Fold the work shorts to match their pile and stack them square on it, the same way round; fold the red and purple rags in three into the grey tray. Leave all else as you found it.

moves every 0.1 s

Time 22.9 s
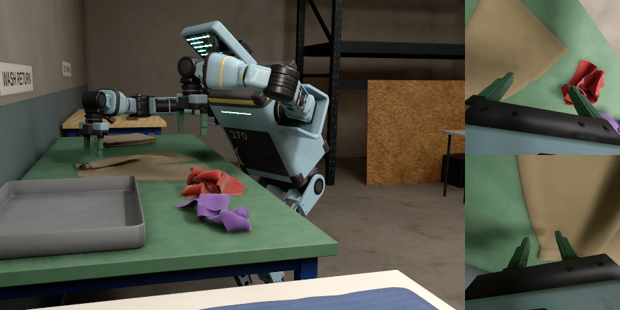C510 R365578690497600492591500458050e396535764 L467549628500600500568500427110e538505601

R500511500
hold
hold
hold
R500500500
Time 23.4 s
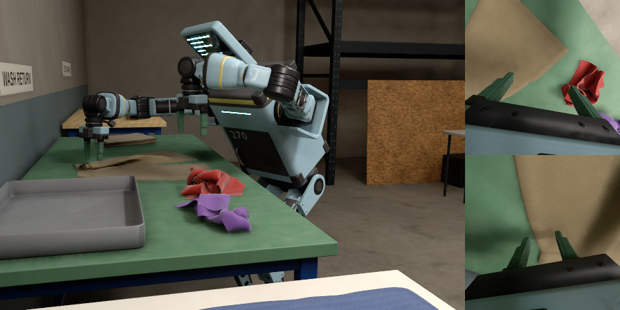C510 R365581690496600492591500458050e396536765 L467549628501600500568499427110e538505600

R500502500
R500503500
R500503500
R500503500
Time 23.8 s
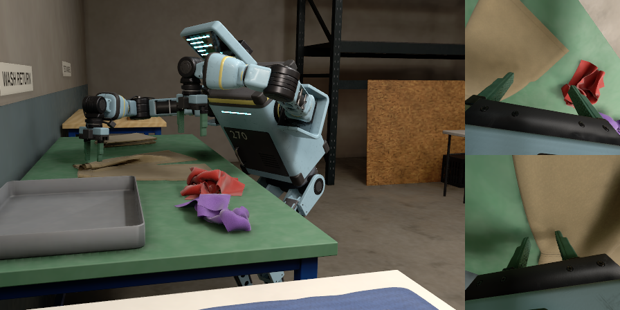C510 R365582690496600492591500458050e396537765 L467549628501600500568499427110e538505600

R500504500
R500504500
R500503499
R500503499
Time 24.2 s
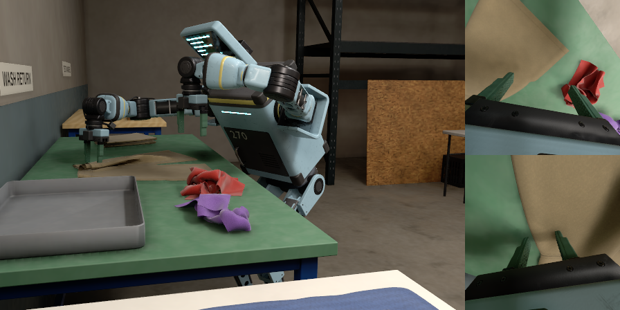C510 R365583690496600492591500458050e397537765 L467549628501600500568499427110e538505600

R500504500
R499504500
R499503500
R500504500
hold
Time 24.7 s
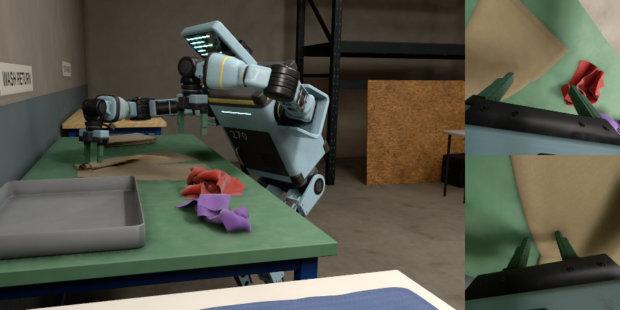C510 R365584689497600492591500458050e397538764 L467549628500600500568499427110e538505600

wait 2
R500503500500500501493
R502503499
R503504499501500501492
R503504499501500500500
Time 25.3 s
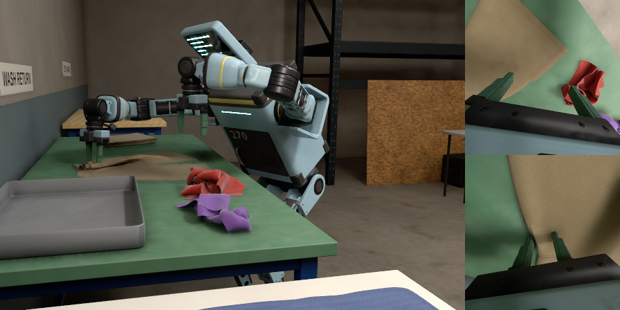C510 R366584689496600492591500458035e397538765 L467549628500600500568499427110e538505600

R503503499500500500493
R504504498
R503504499500500500493
R504503499
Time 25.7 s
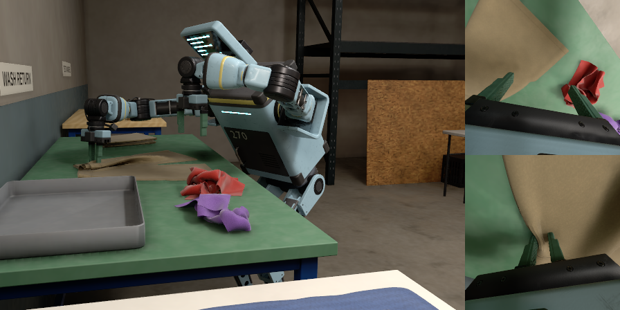C510 R367584688497600491591499458021e397538765 L468549628500600500568499427110e538505600

R503504499501500500493
R503504498
R503503499501500501495
R504504498
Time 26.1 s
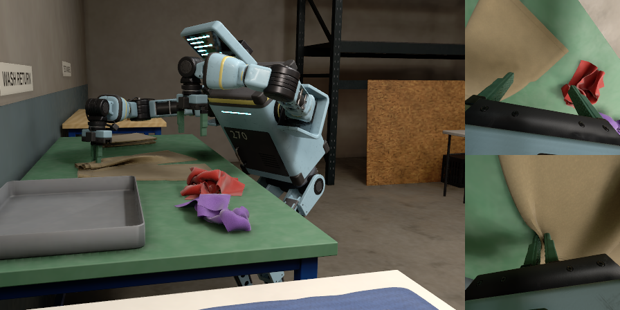C510 R369584688496600492591500458009e397538764 L467549628500600500568499427110e538505600

R503504498500500500495
R504503498
R503504499
hold
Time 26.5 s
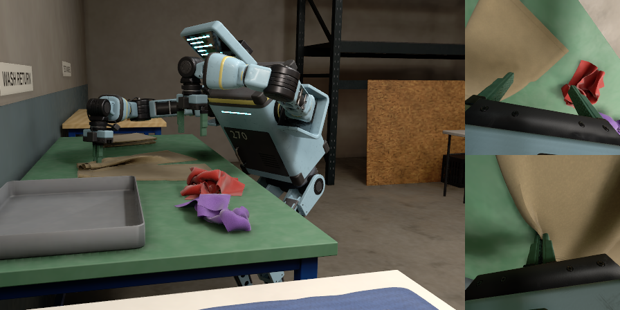C510 R370584687496600492591500458004e397538764 L467549628501600500568499427110e538505600

hold
R501503500500500500490
hold
hold
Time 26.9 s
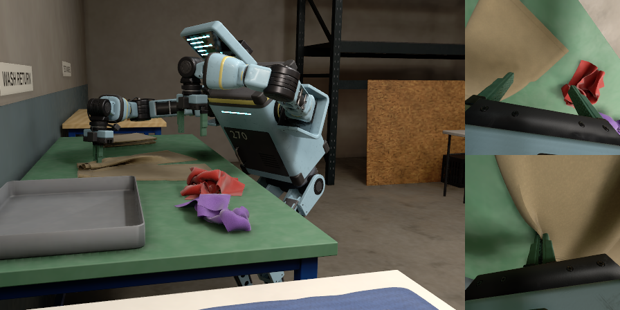C510 R370584687496600492591500458003e397538764 L467549628501600500568499427110e538505600

R500499503501501499500
R500494506501502499500
R499489510500503500500
R498487512500504500500
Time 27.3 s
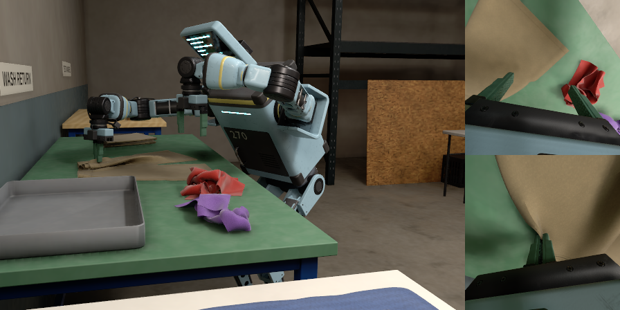C510 R370582690496600492590500455003e396537766 L467549628501600500568499427110e538505600

R498490514500504499500
R498495514500504499500
R498498516500505500500
R499500517500506500500
